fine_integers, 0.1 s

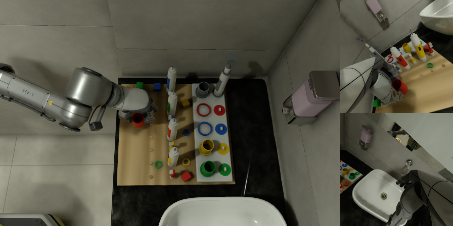R 619 61 388, 0 0 -100, 100 0 0, 104, tips 9 -10 133, 25 112 135, 7 113 135, -11 113 131. L 570 474 83, 1 0 -100, -98 -19 -1, 28, tips 14 -26 134, 26 -71 136, 7 -70 135, -11 -44 65. Camera 622 135 926, 4 39 -92, 100 0 5
61873,6112,38836,22214,22211,-46,10370,876,-994,13308,2491,11223,13493,654,11267,13535,-1140,11306,13135,57033,47406,8330,-24274,19932,-114,2835,1449,-2578,13409,2570,-7051,13556,711,-7014,13536,-1057,-4373,6514

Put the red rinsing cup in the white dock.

61900,6100,38825,22216,22213,-22,10370,877,-993,13308,2491,11221,13493,655,11266,13535,-1140,11305,13136,59405,46613,13204,-24277,19943,-104,1335,1549,-3678,13210,2475,-6451,13402,700,-6473,13417,-1057,-4422,6303
